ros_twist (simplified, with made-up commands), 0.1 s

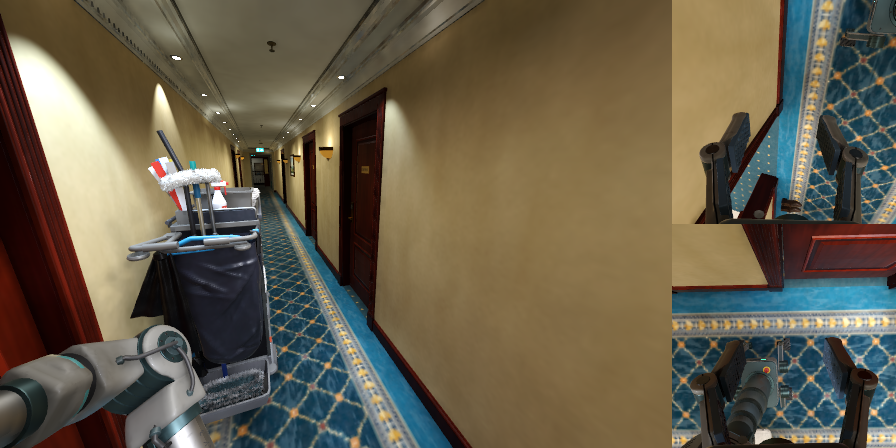R 373 -190 1296, 42 -1 -91, -1 -100 1, 70. L 372 168 1295, 26 -1 -97, -97 1 -26, 60. Base. Head -110 15. Camera 4 -86 1652, -34 -91 -26, -94 35 0

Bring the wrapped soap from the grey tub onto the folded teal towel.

right_twist: {linear: {x: 0.000, y: -0.005, z: -0.001}, angular: {x: 0.00, y: 0.00, z: 0.00}}
right_gripper: {position: 0.070}
left_twist: {linear: {x: 0.000, y: -0.005, z: 0.001}, angular: {x: 0.00, y: 0.00, z: 0.00}}
left_gripper: {position: 0.060}
cmd_vel: {linear: {x: 0.000, y: -0.312}, angular: {z: 0.00}}
head: {pan: 0.00, tilt: 0.00}
